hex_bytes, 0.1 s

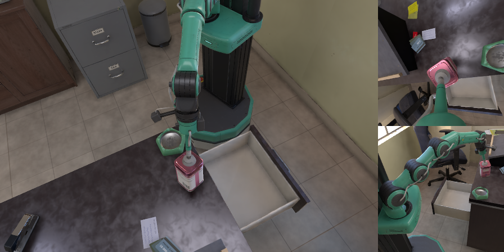R -59 756 332, -4 90 -43, -24 41 88, 0. Camera 1670, -7 84 53, 100 8 0

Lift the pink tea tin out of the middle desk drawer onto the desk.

81580B87E7F97FB7FFFFF
